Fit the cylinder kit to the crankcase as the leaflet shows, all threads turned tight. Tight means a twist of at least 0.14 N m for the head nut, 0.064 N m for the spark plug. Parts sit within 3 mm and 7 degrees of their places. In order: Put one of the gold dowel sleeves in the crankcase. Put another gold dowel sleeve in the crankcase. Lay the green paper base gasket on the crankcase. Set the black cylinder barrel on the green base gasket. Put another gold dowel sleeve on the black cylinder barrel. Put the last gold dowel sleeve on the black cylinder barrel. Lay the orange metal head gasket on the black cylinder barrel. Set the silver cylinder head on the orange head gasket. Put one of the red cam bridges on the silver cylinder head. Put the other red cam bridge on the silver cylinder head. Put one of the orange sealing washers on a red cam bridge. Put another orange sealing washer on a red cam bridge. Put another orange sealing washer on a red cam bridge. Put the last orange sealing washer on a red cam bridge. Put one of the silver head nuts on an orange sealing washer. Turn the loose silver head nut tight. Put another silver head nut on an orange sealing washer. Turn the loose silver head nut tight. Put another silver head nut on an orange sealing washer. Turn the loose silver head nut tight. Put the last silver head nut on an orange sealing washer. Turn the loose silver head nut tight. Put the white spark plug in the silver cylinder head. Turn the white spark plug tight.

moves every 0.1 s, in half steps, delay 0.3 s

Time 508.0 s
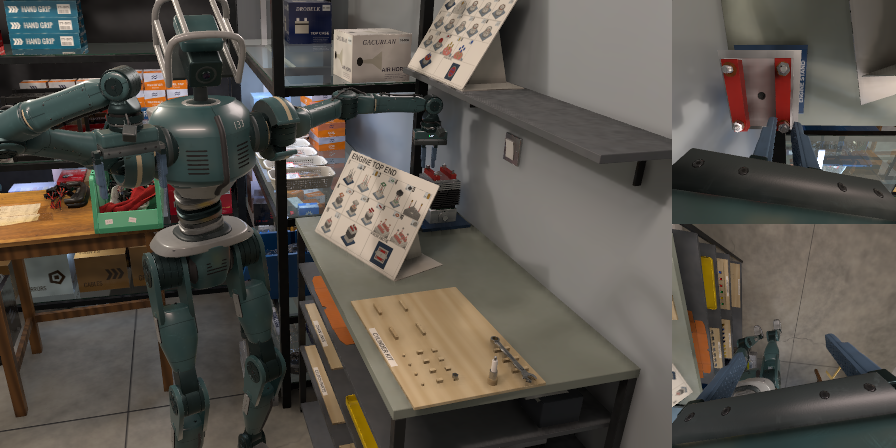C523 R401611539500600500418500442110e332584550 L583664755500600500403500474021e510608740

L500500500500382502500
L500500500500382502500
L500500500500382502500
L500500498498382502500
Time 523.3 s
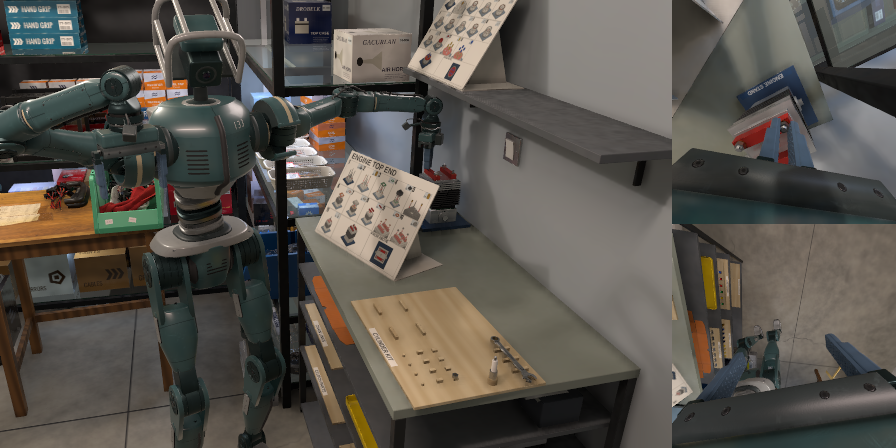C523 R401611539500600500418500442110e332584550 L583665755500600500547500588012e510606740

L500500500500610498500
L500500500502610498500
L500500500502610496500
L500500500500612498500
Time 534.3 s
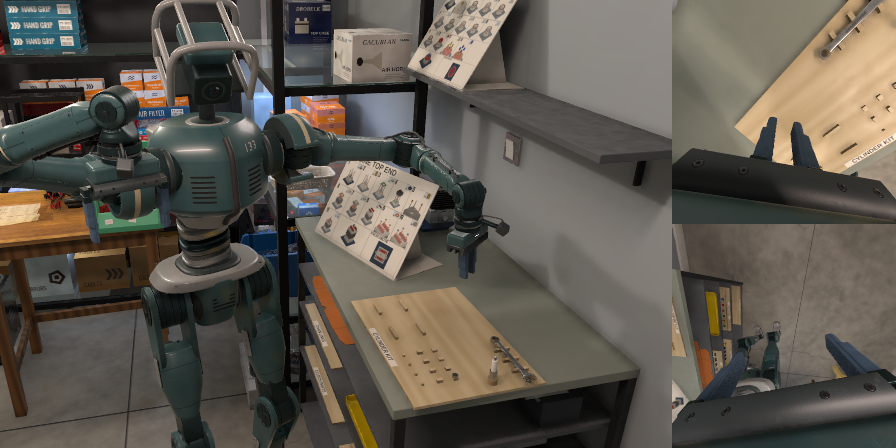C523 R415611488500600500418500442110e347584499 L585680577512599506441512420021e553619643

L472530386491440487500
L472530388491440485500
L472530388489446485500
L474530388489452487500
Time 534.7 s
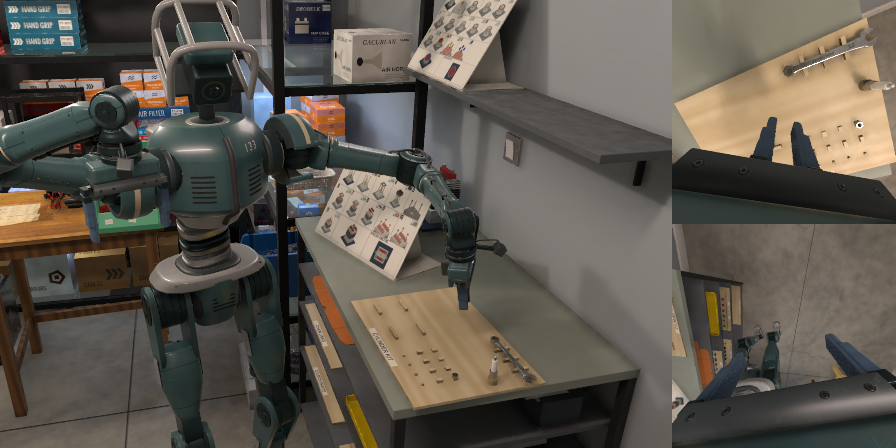C523 R415611488500600500418500442110e347584499 L579687551518598507481510402021e554625620

L477536400489456489500
L480544418491462491500
L490546449492476493500
L498542478
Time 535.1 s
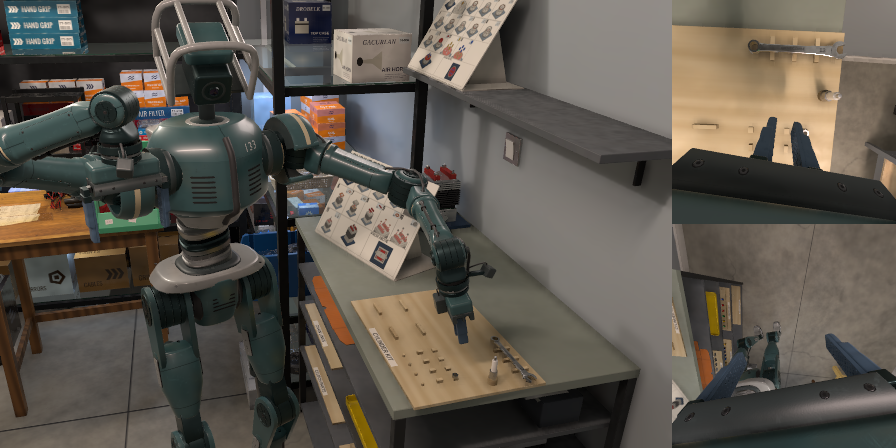C523 R415611488500600500418500442110e347584499 L574694528524597508519503402021e546631595

L502526498
hold
L502500500500500500500
hold
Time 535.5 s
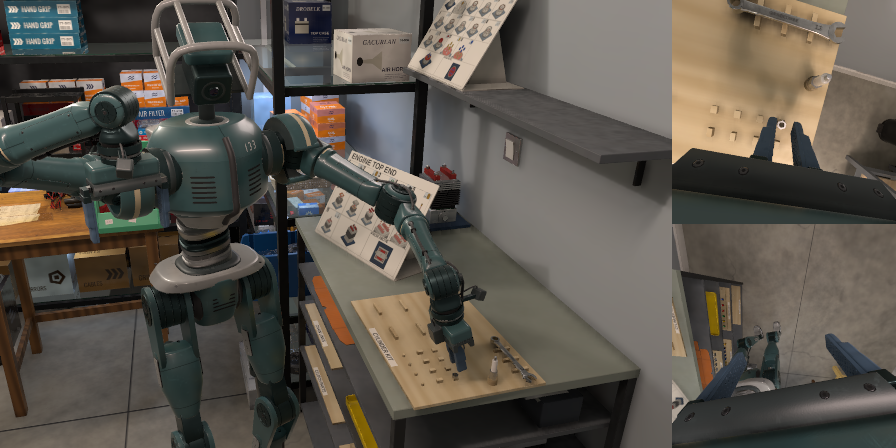C523 R415611488500600500418500442110e347584499 L572703521526596508529500404021e540635587

L500500500
Le502492500
hold
hold
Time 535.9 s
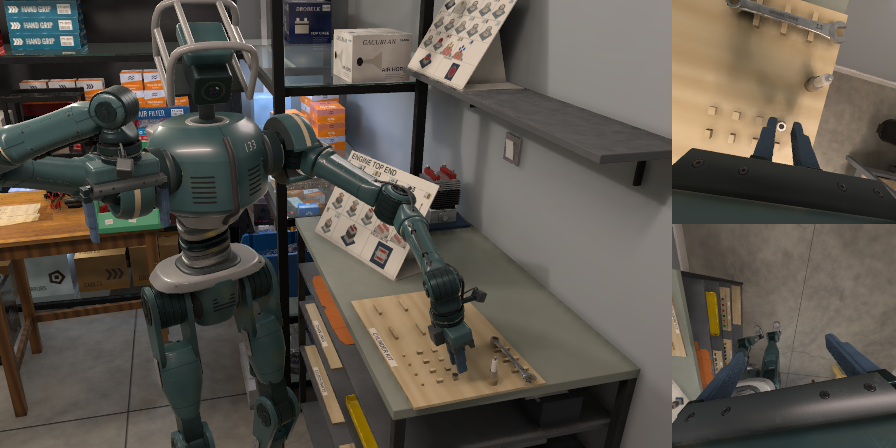C523 R415611488500600500418500442110e347584499 L572703521526596508529500404021e540635587

hold
hold
L496514500e500514500
L492528499
L494530498
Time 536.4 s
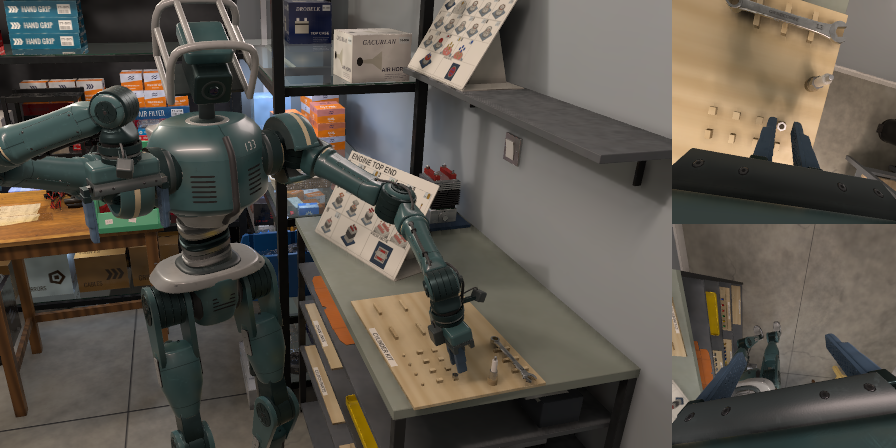C523 R415611488500600500418500442110e346584499 L572703521526596508529500404021e540634587

L498522498
L500514502
hold
L502500500
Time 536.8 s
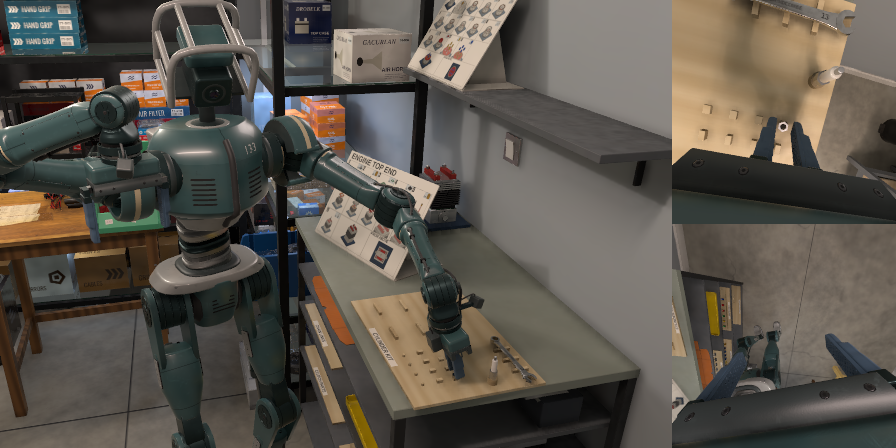C523 R415611488500600500418500442110e347585499 L571708520526596508529500404021e538637586

L500500498500500500488
hold
L500500500
hold
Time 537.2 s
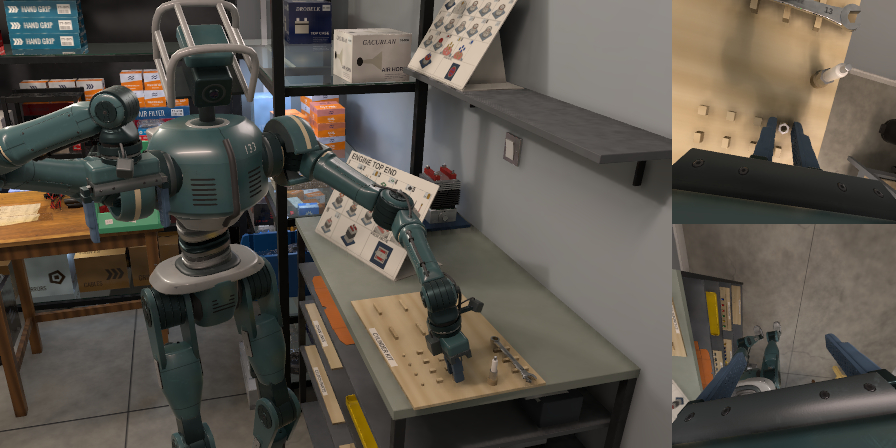C523 R415611488500600500418500442110e347585499 L571709521526596508529500404021e538638586

L500498500
L500484500
L500468500
L500464500
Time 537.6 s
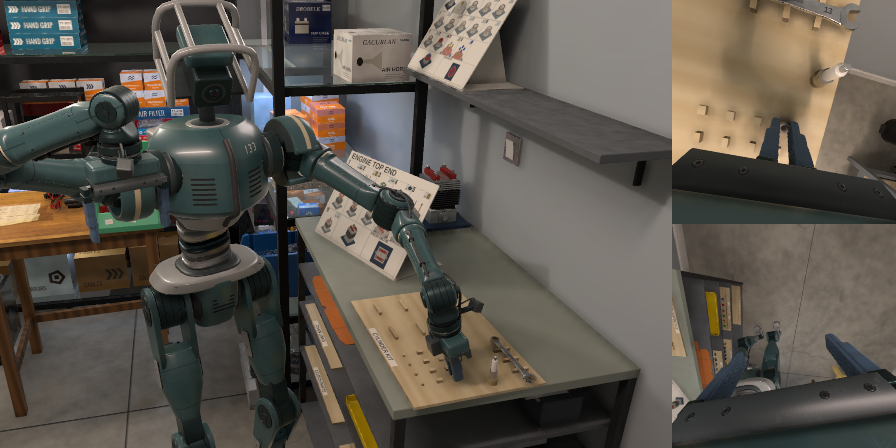C523 R415611488500600500418500442110e347585499 L571709521526596508529500404012e538638586

L500470500
L500482500
hold
hold
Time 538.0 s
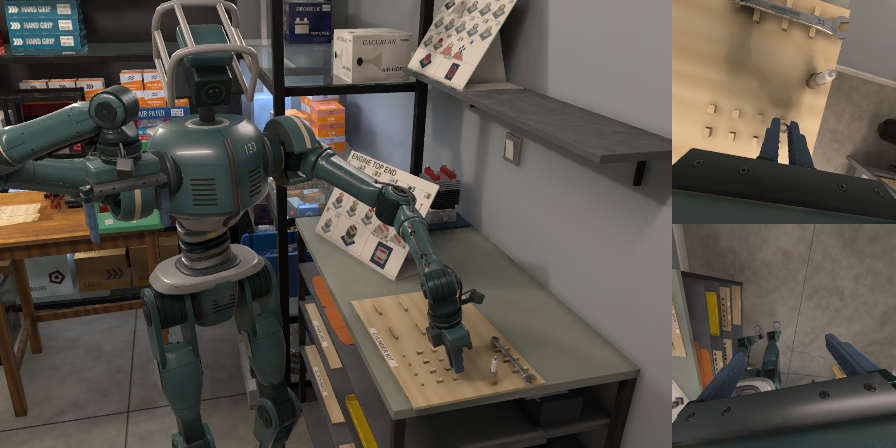C523 R415611488500600500418500442110e347585499 L571702520526596508529500404012e540635587

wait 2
B497501500
B488504500
B475509500
B462514500
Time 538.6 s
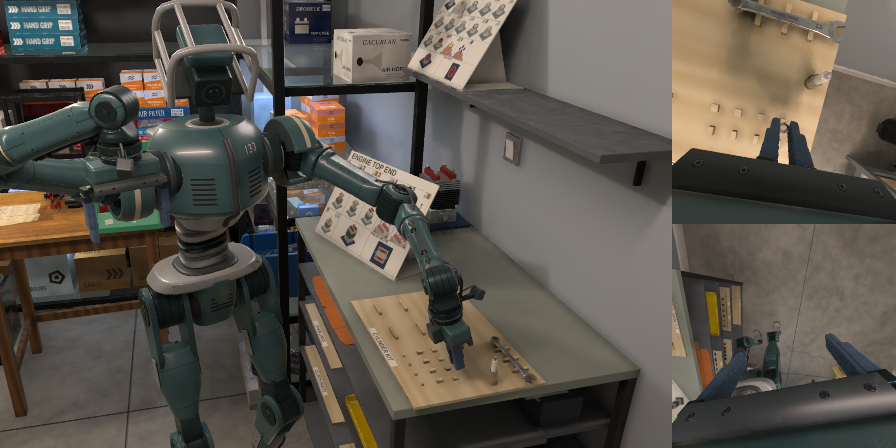C523 R415611488500600500418500442110e347585500 L571702521526596508529500404012e540635588

B452517499
B446520499
B443521500
B442521500
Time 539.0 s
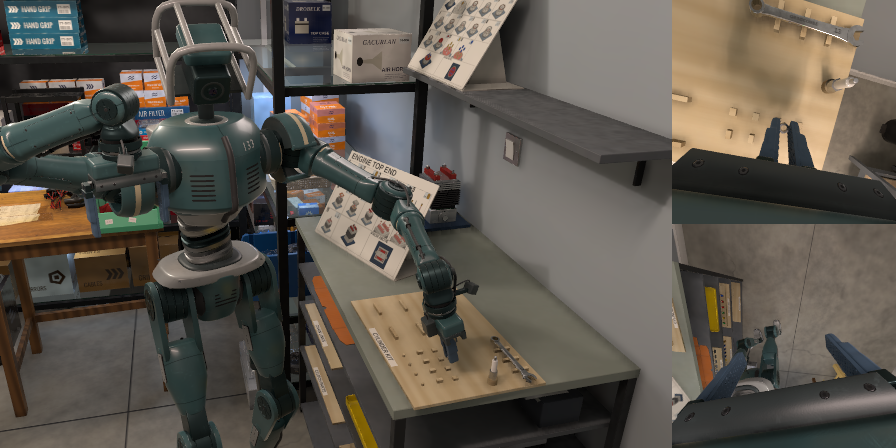C523 R411611500500600501418500442110e342585515 L568702533526596508529500404012e536635603

B445519500
B452517499
B461514499
B472510500
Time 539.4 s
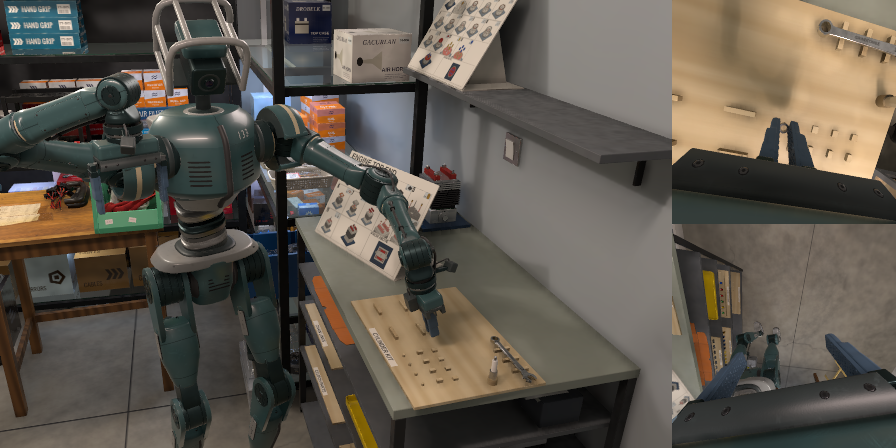C523 R404611526500600500418500443110e335585540 L561702558526596508529500404012e529635628

B486505500
hold
hold
hold
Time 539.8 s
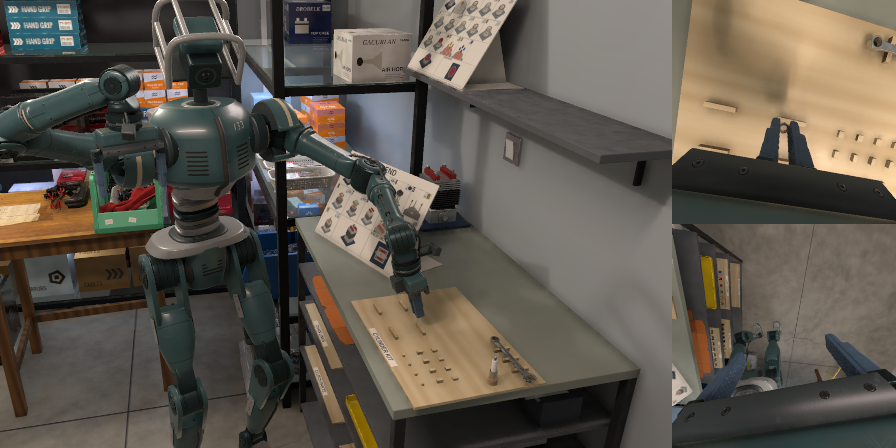C523 R399611542500600500418500443110e331585553 L556701574526596507529499404012e525635641

hold
hold
hold
hold
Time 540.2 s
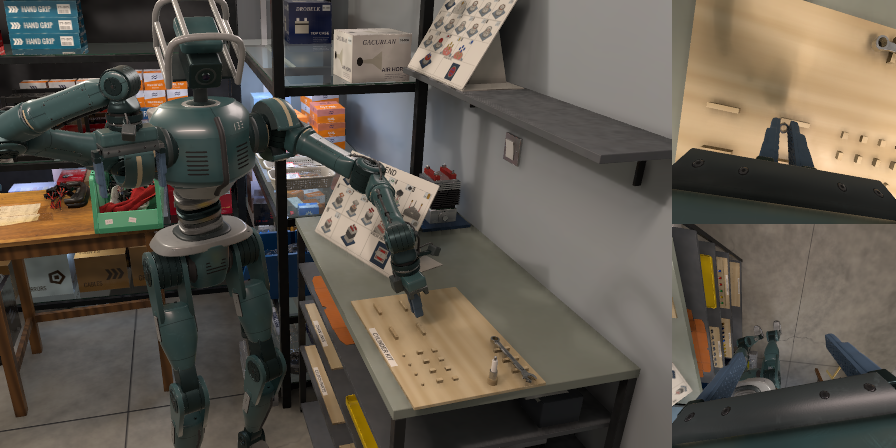C523 R400611541500600501418500443110e332585553 L556702573526596508529500404012e525635640

L512494521500496502500
L527486544500490502500
L545478571502484504500
L556474588502480506500
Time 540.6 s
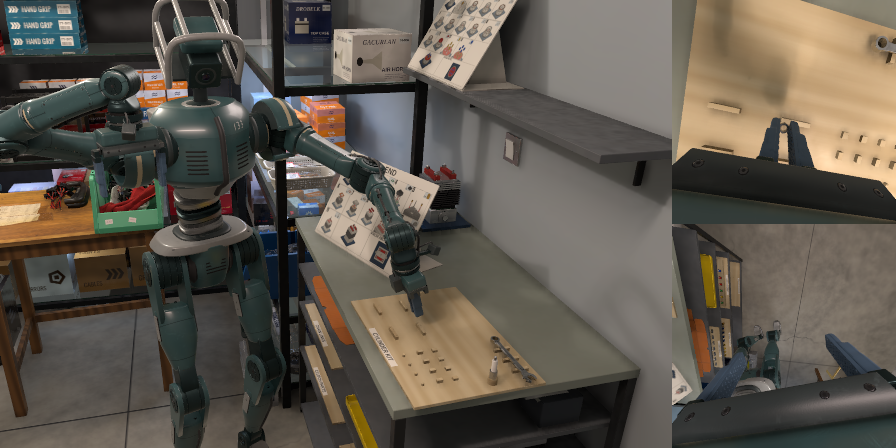C523 R400611541500600501418500443110e332585553 L556701574526596508529500404012e526634642

L563470599501478508500
L563470603503476508500e531478572
L564472605504476506500
L564472605504476506500
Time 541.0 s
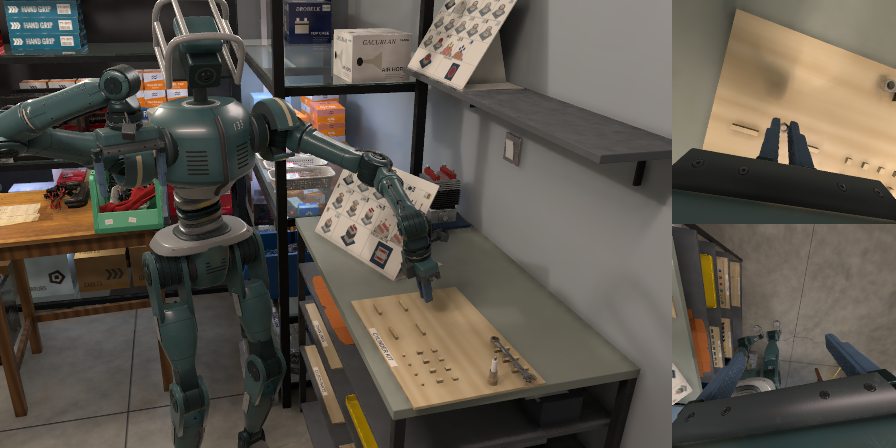C523 R400611542500600501418500443110e332585553 L566696590522597511541501409012e534632657

L564472607504476506500
L564470607504476504500
L562470607506476504500
L560470607506476504500
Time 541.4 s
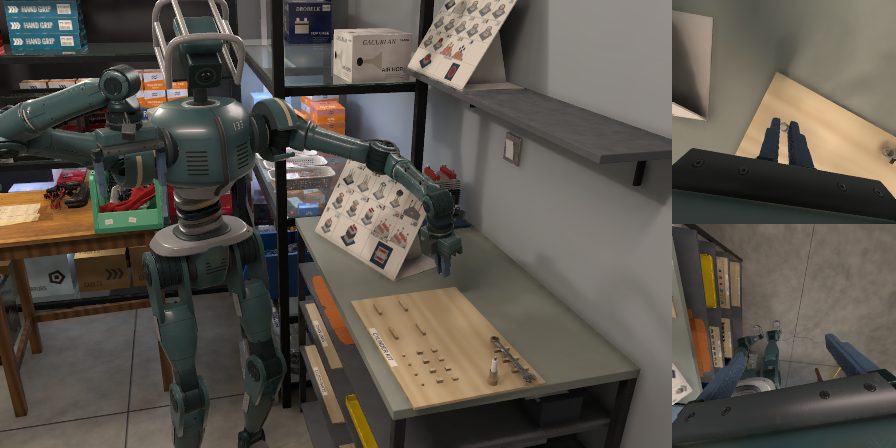C523 R399611542500600501418500443110e332585553 L578691610515597516554505416012e537629668

L556470610506476504500e505476538
L550468612506476504500
L542468615504476500500
L535470619504474496500
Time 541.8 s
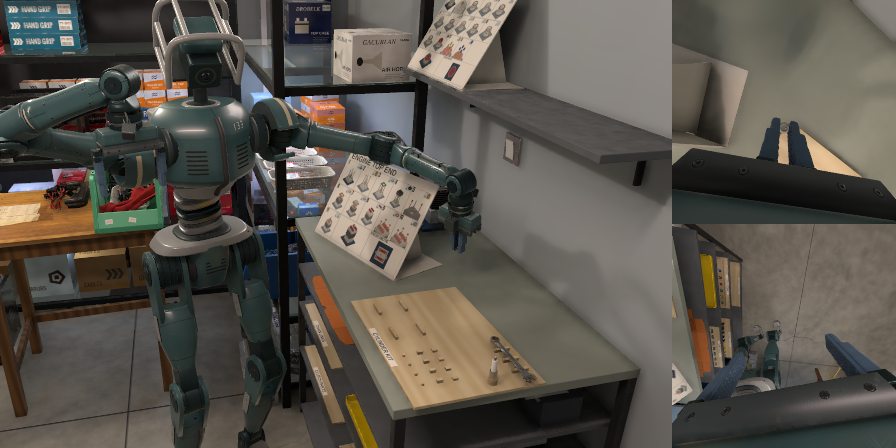C523 R399611542500600500418500443110e332585553 L593683636508597522570511429012e539624681

L525468622504474494500
L517468622504476494500
L513466621505476492500
L509466623505476492500
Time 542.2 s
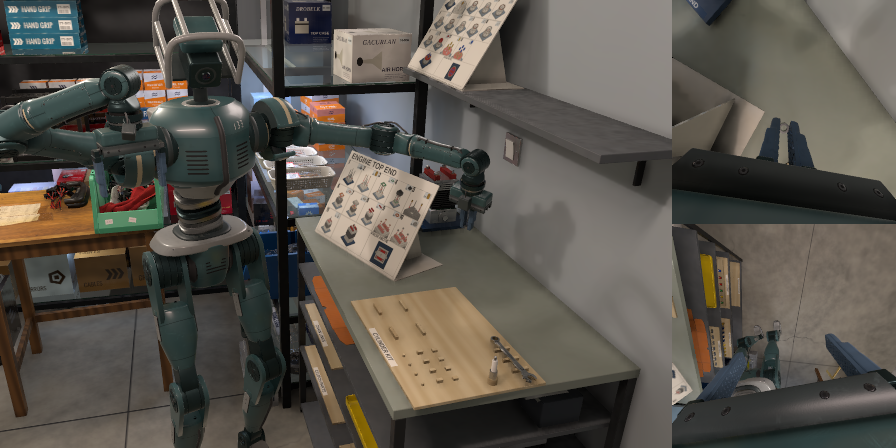C523 R399611542500600500418500443110e331585553 L601676662503596526582512444012e539621694

L505464623503476492500
L503464623503476492500
L501468622503476490500
L499472622503478490500
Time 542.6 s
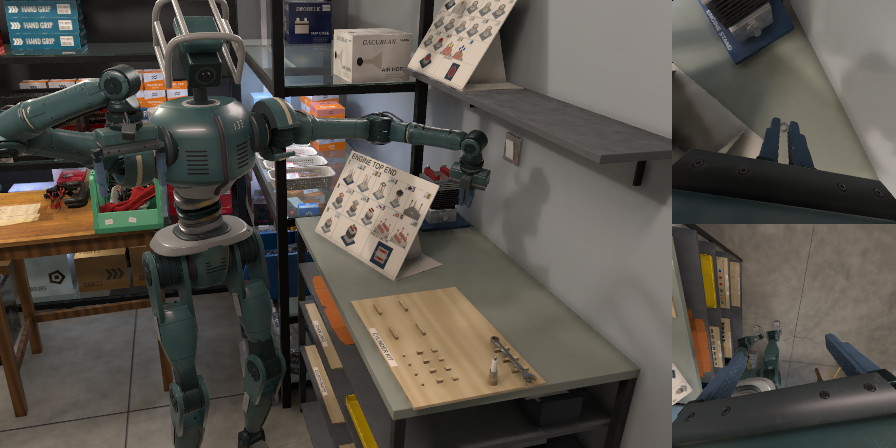C523 R399611542500600501418500443110e331585553 L603669689504595530591509460012e535617709

L497478624500480494500
L495484624496482496500
L495492618494484498500
L494496608494488498500
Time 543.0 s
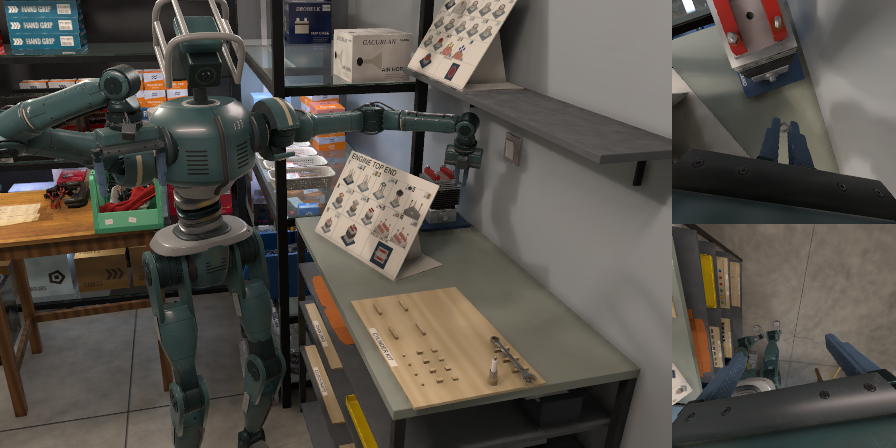C523 R399611542500600501418500443110e331585553 L603662715505595532597503476012e529613722

L496498582494490500500
L496500554496494500500
L498500524
L499500510
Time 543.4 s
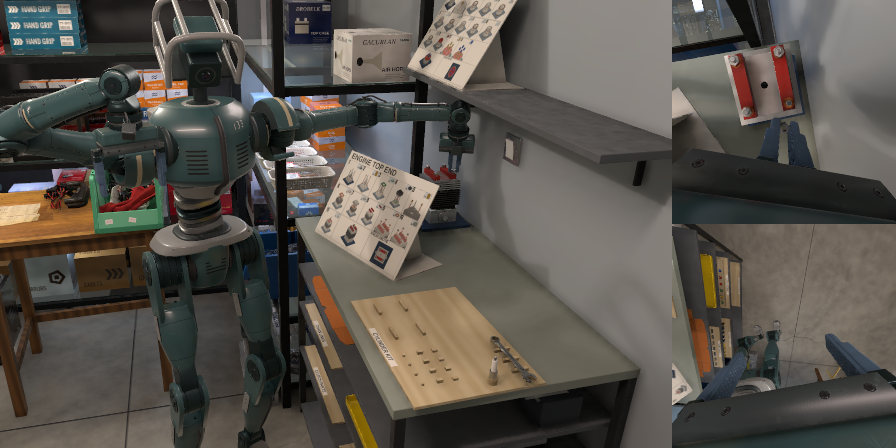C523 R400611542500600500418500443110e331585553 L601660740503596528599500487012e525611727

hold
hold
L500500498
hold
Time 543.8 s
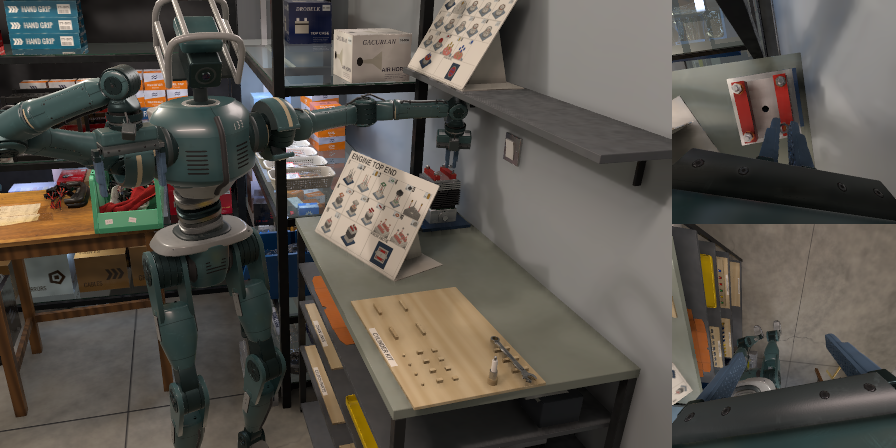C523 R399611542500600500418500443110e331585553 L601660745503596527599500489012e525610727

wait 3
L502500498
L506502496
L508504495
L510504495500500498500
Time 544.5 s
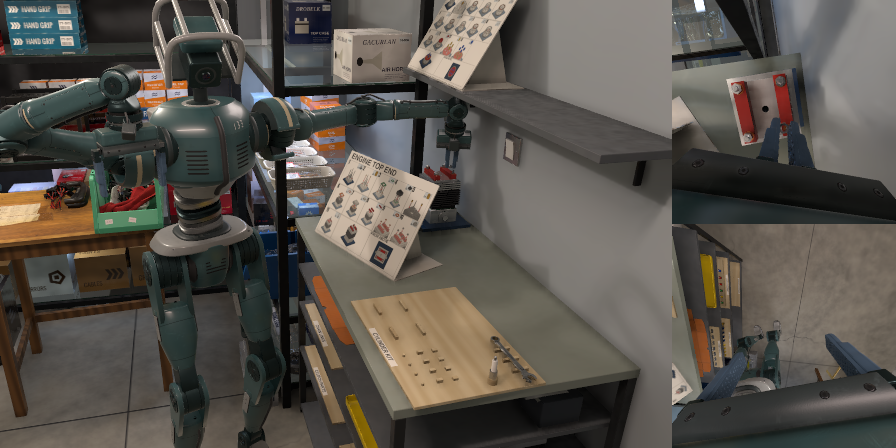C523 R399611542500600500418500443110e331585553 L601660744503596527599500489012e525611727

L509504493
L506506494
L502508498
L500508500
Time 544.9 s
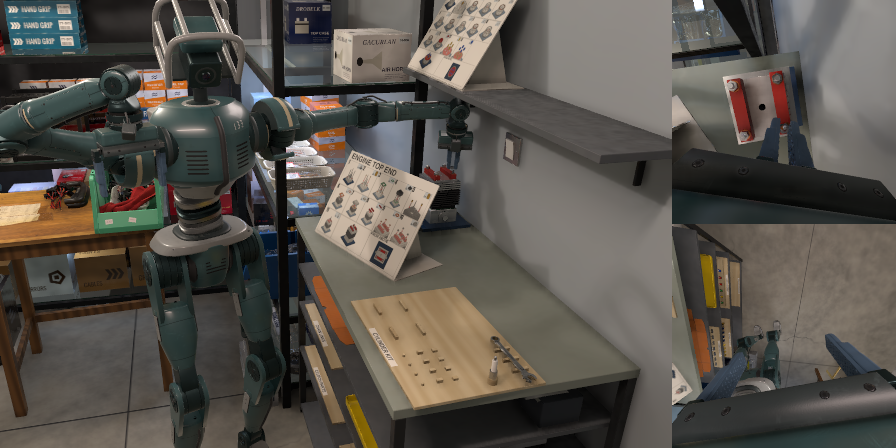C523 R400611542500600500418500443110e331585553 L603660743503596527599500488012e527611725

L500508502
L500508502
L500508500
L500510500
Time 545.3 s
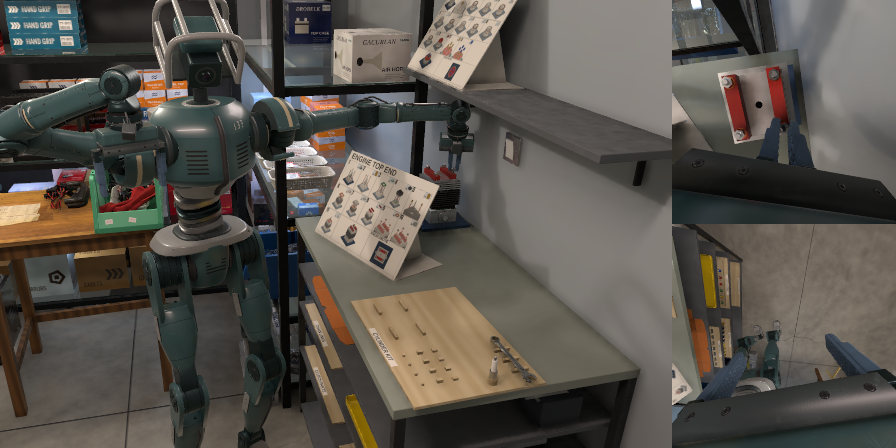C523 R400611542500600500418500443110e331585553 L604662743504596527599500488012e527612725

L500512500
L502502500
hold
L500500500
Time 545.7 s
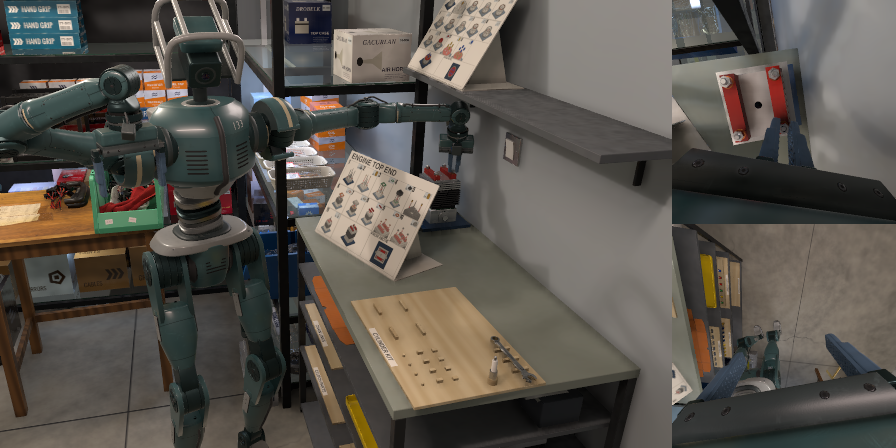C523 R399611541500600501418500443110e331585553 L603663743504596527599499489012e527612725

hold
hold
hold
L502500500502532500500
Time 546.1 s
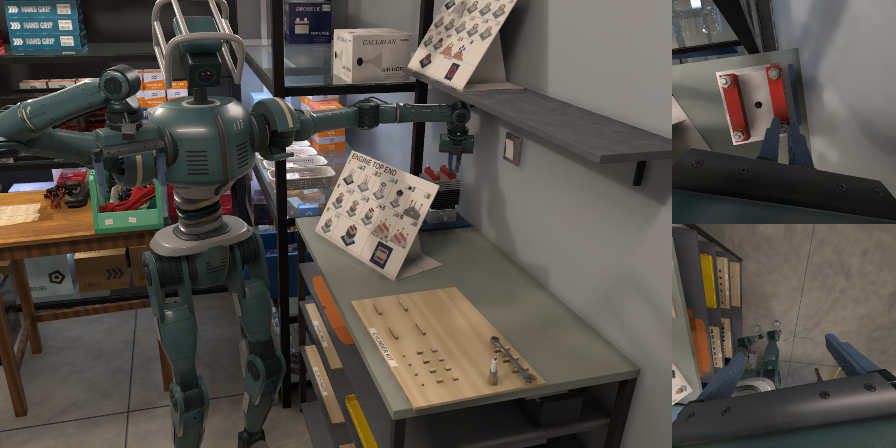C523 R399611542500600501418500443110e331585553 L604663743504596527599500489012e527612725

L502500500502566498500
L502500502500580498500
L502500502500580498500
L502500502500580498500
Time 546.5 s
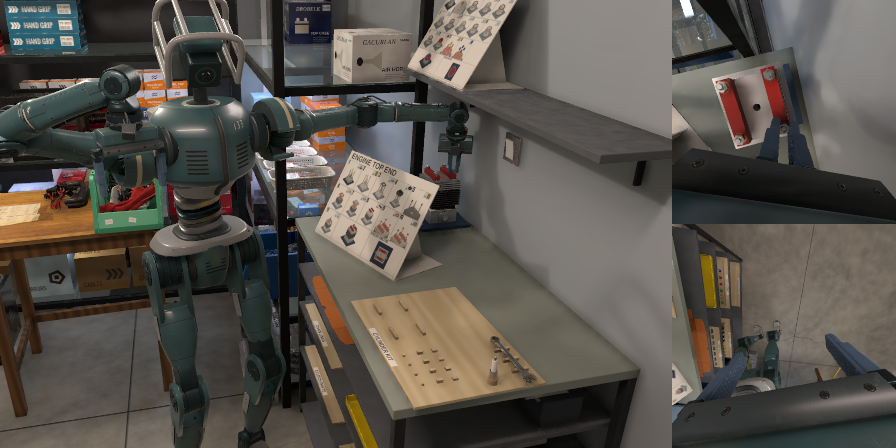C523 R399611541500600501418500443110e331585553 L604663743510596526594500466012e524610729

L502500500500580500500
L502500502500580500500
L502500502500582498500
L502498502502582498500
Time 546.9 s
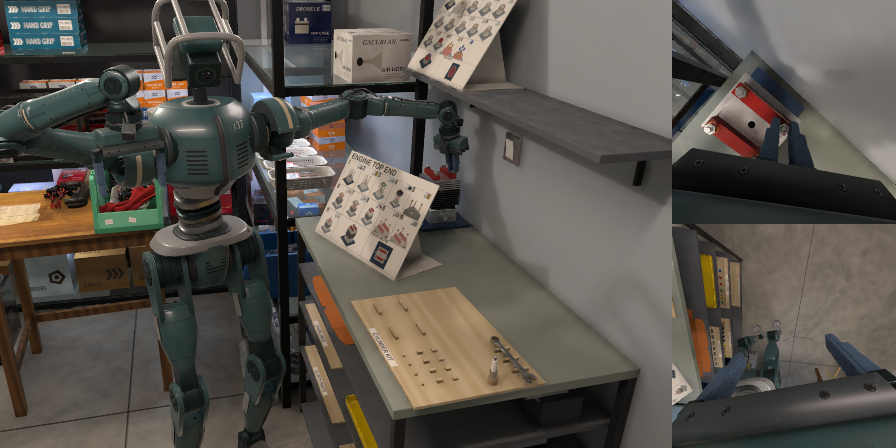C523 R399611541500600501418500443110e331585553 L604663742523596515558499419012e517606736

L502498502502580498500
L502498502500580498500
L502498502500580496500
L502498504502580496500
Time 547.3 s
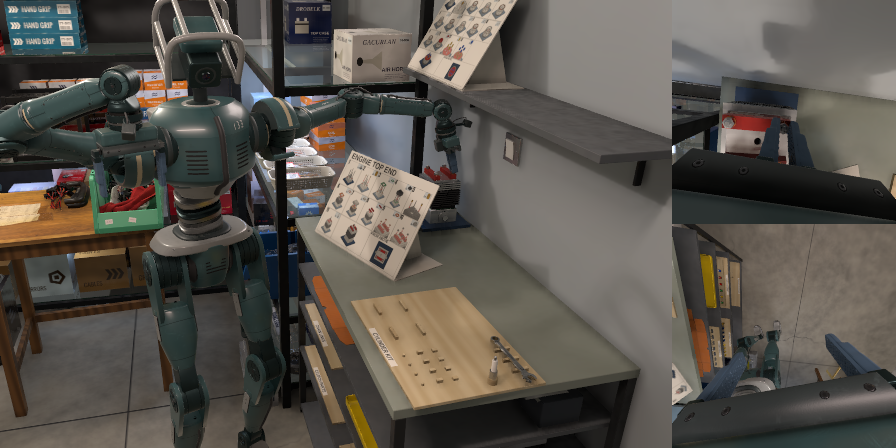C523 R399611542500600501418500443110e331585553 L604663742527596499502499400012e515607738

L502496504502574496500
L502496504502546496500
L502496504500518498500
hold
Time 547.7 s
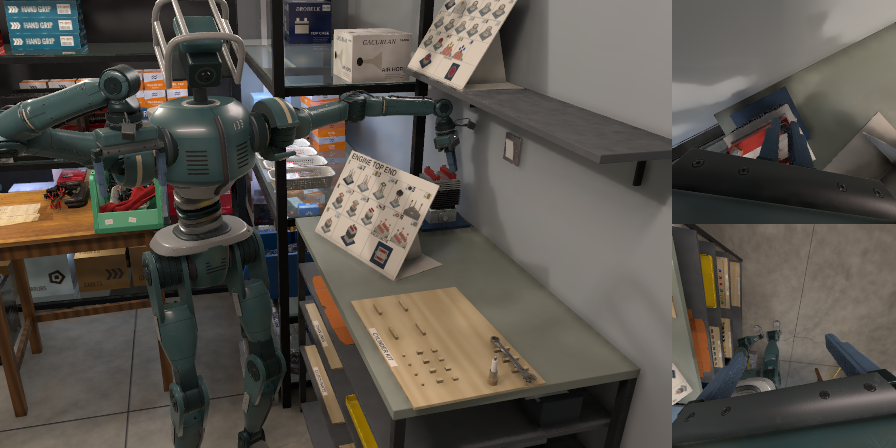C523 R400611541500600501418500443110e331585553 L604664741522596484447498415012e518610735

hold
hold
L502496504502498498510
L502496504502498498509
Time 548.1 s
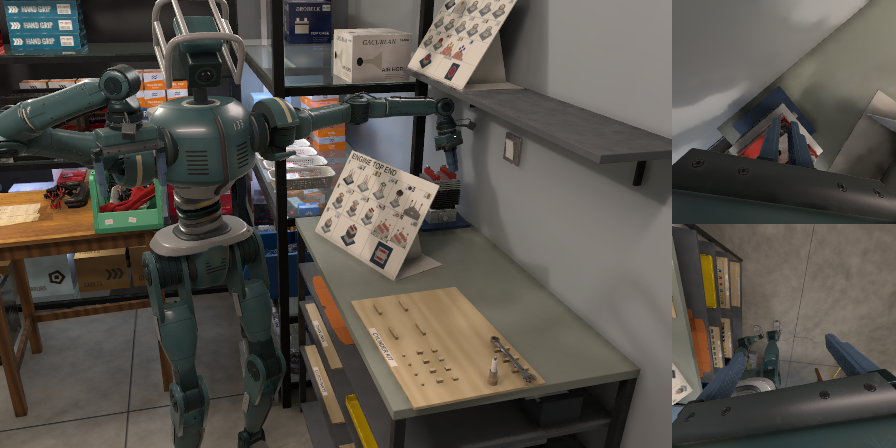C523 R400611541500600500418500443110e331585553 L604664741521596482440498420012e519610734

L500498502
hold
L500500500500492500500
L500500500500458500500
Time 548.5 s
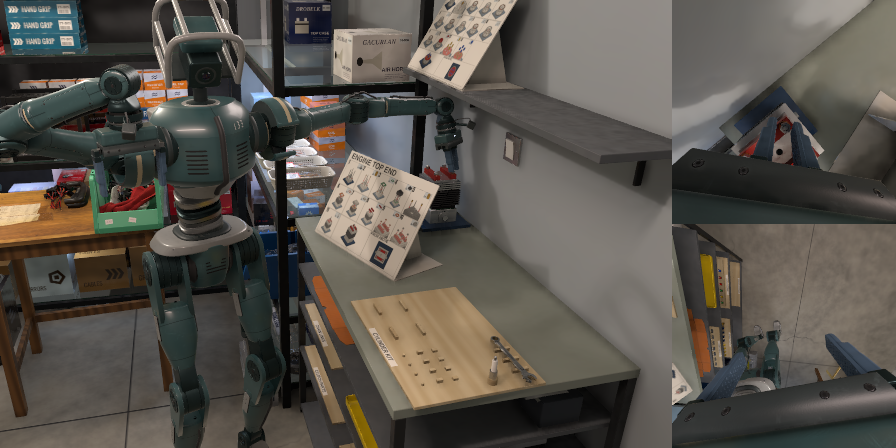C523 R400611542500600500418500443110e332585553 L604663742522596483440500420021e519610735

L500502502500420502500e474492526
L500502502498400502500
L502500502498394502500
L500500502500390502500
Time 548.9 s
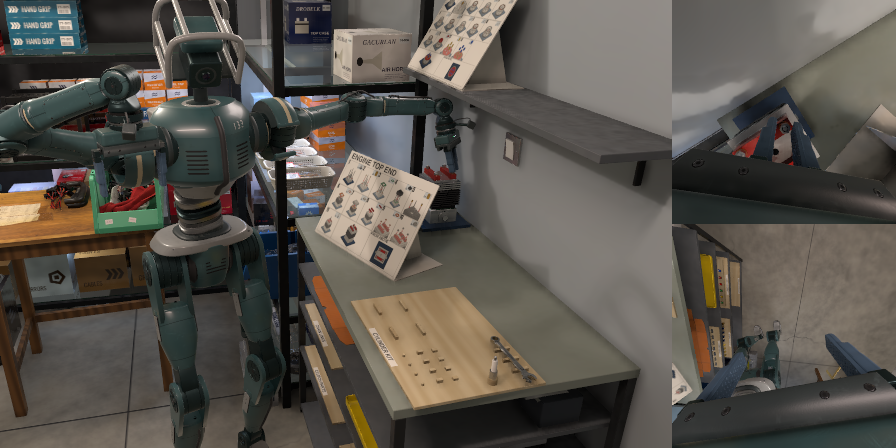C523 R399611542500600500418500443110e331585553 L604663742526596491467500406021e516609738

L500502502500388502500
L498502502500388502500
L498500500500386502500
L500500500500386502500
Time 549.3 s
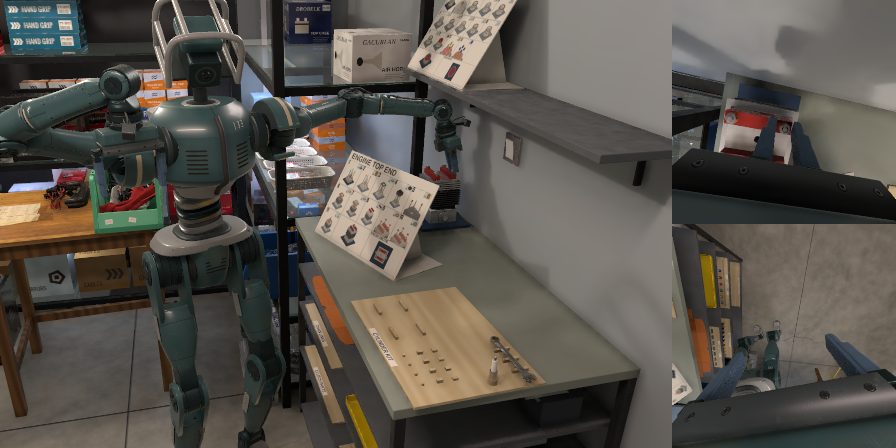C523 R399611542500600500418500443110e331585553 L604663743525596512545500411021e516606737

L498502500500388502488
L496502500500420502500
L498502500500466500500
hold
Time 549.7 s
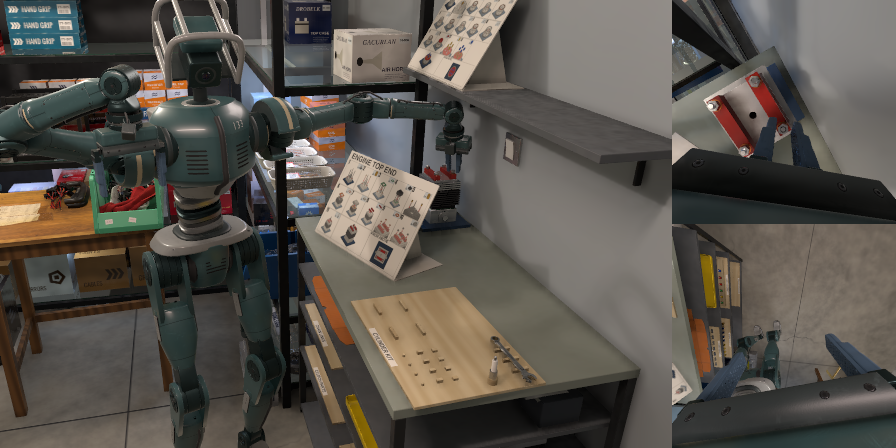C523 R399611542500600500418500443110e331585553 L604663743507596527596500474019e525610727

hold
L502500500500524500500
L502500500500556498500
L502500502500576498500
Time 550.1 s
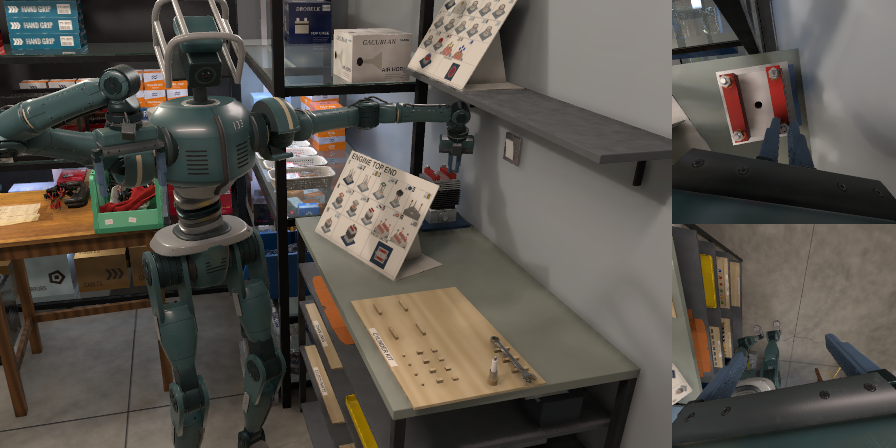C523 R399611542500600500418500443110e331585553 L604663743503596527599500489012e527611724

L502500502500580498500e467484542
L502500500500580498500
L502500500500582498500
L502500500500582498500
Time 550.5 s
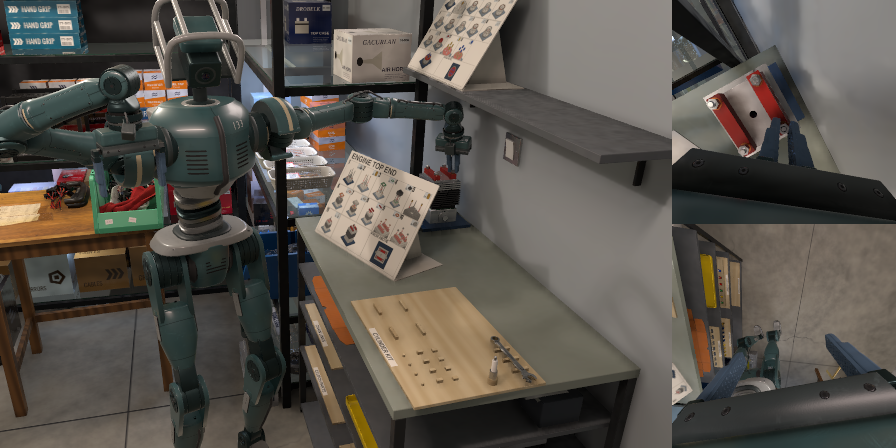C523 R399611541500600501418500443110e331585553 L604663742516596522582499443012e521607733

L502498500500580498500
L502498502500580498500
L502498502500580498500
L500498502502580498500
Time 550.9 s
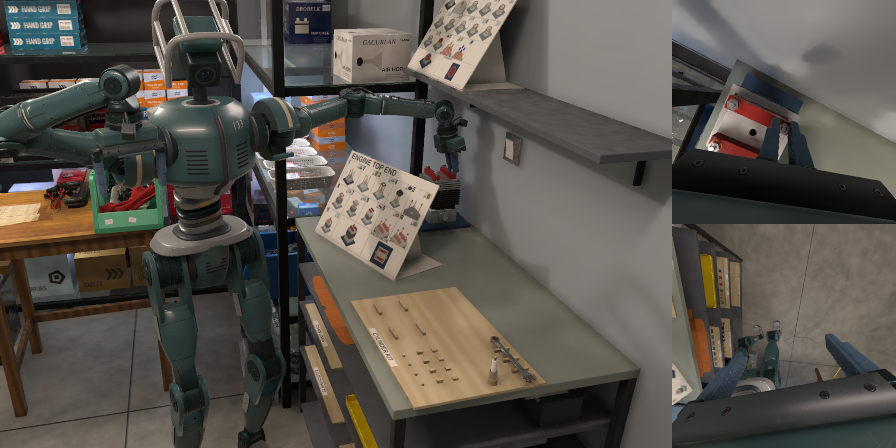C523 R399611542500600501418500443110e331585553 L604663742526596509535499407012e515606738

L500498502502580496500
L500498502500580496500
L500496502502578498500
L500496502502556498500
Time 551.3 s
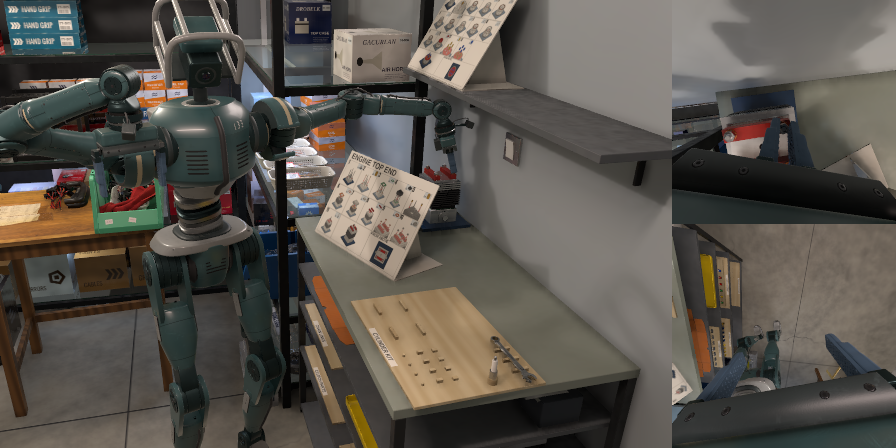C523 R400611542500600501418500443110e331585553 L604664742527596492477499403012e515608738

L502496502500524498510
L502496504500504498509
hold
L500500500
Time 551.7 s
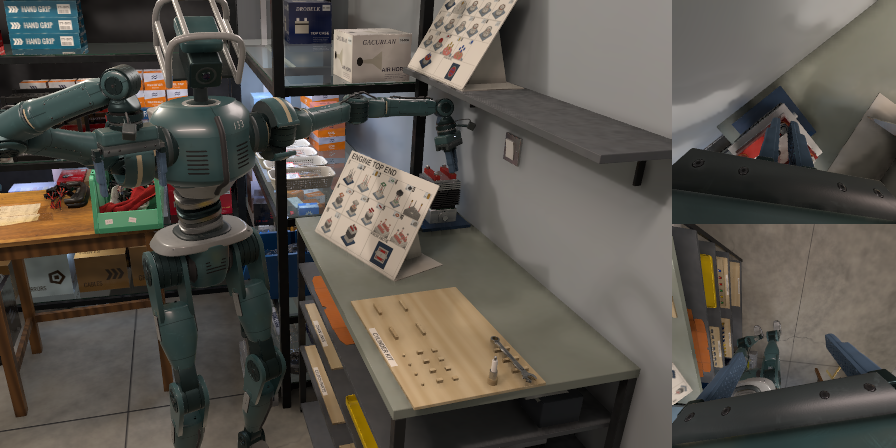C523 R400611542500600500418500443110e331585553 L604664742522596482440499420016e519610735

hold
L500500500500470502500
L502502502500428502500
L500502502500404502500
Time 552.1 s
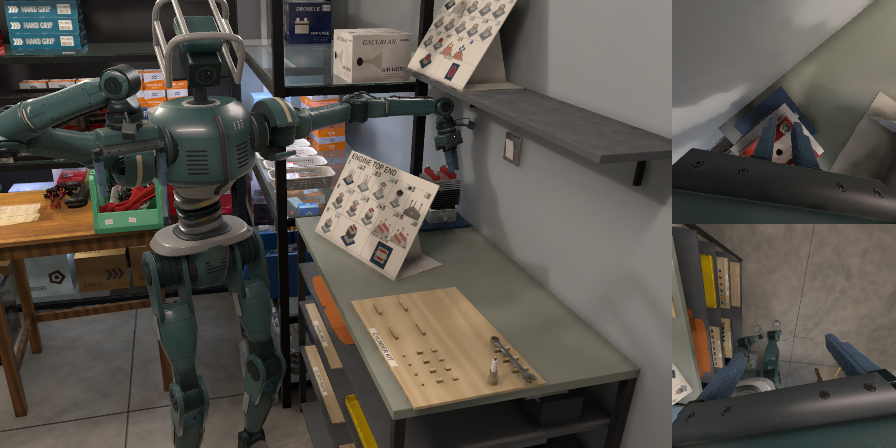C523 R400611542500600500418500443110e331585553 L604663742522596483441499420021e519610735

L500500502500396502500
L500500502500392502500e500492500
L500502502500388502500
L500502502498388502500
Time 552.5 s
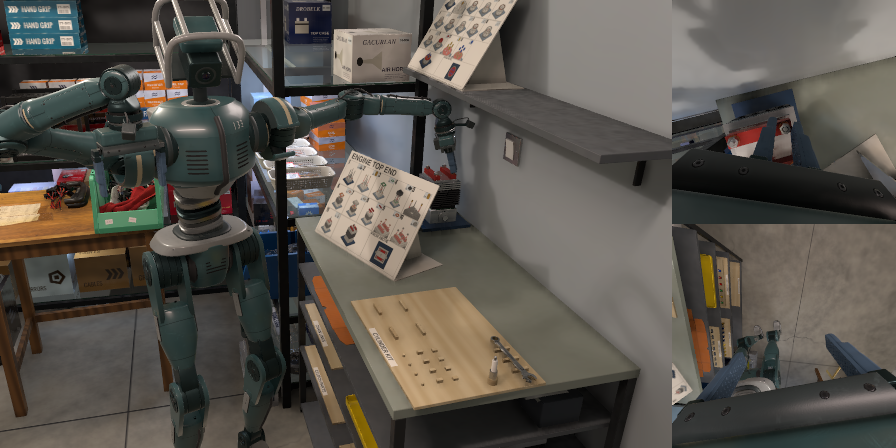C523 R399611542500600500418500443110e331585553 L604663742527596499499500400021e515606739

L498500500500388502500
L498500500500386502500
L498502500500386502500
L498502500500408502488
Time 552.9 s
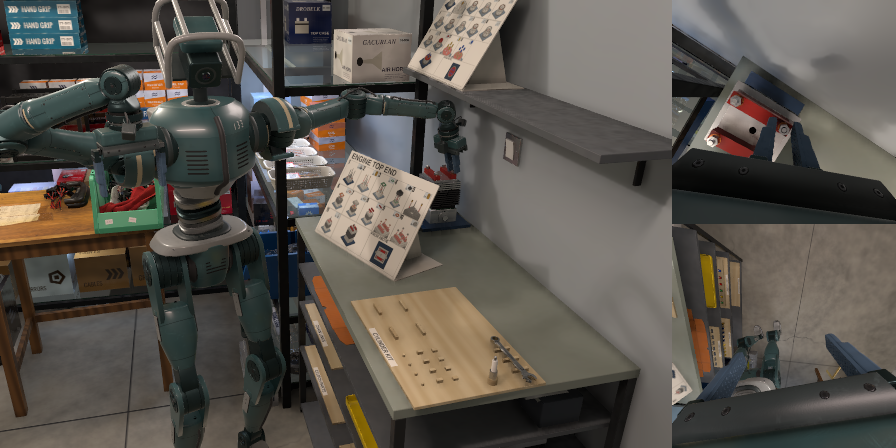C523 R399611542500600500418500443110e331585553 L604663743519596520573500432021e519607734

L498502500500452500500
hold
hold
hold
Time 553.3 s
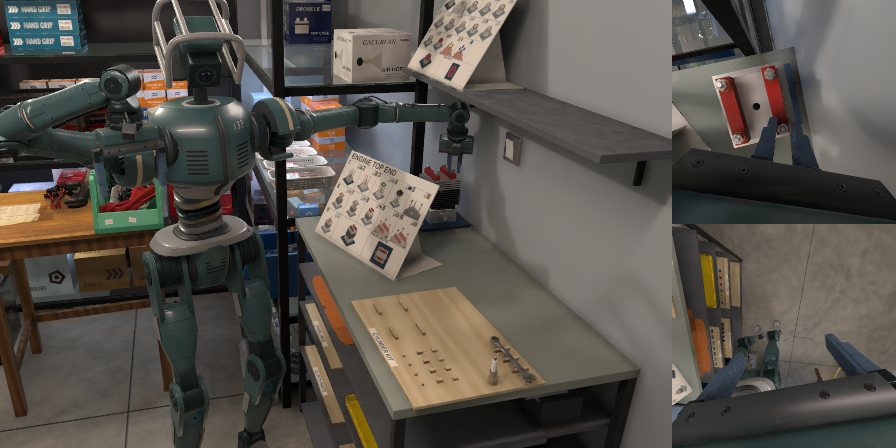C523 R400611541500600500418500443110e331585553 L604663743503596527599500488013e527612725

hold
L502500502500516500500
L502498502500546500500
L504498502500570498500
L504498502500580496500
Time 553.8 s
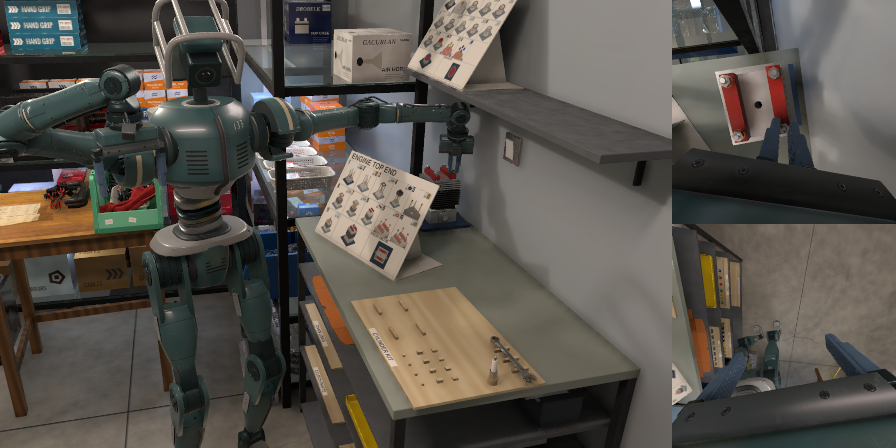C523 R399611542500600500418500443110e331585553 L604663743504596527599500487012e526611725

L504498502500582496500
L502498502500582498500e472490532
L502498502502582498500
L502498502502582496500
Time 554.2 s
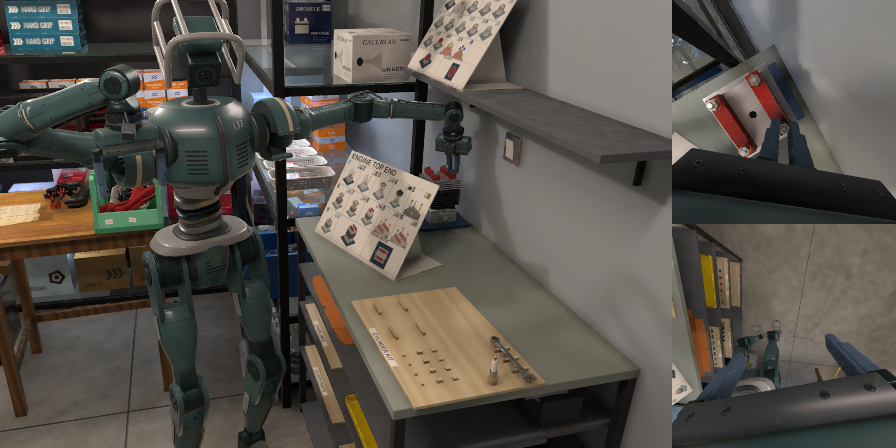C523 R399611541500600501418500443110e331585553 L604664742517596521581499441012e519606734

L502498502500582496500
L502498502500582498500
L502498502502582498500
L502498502502580496500
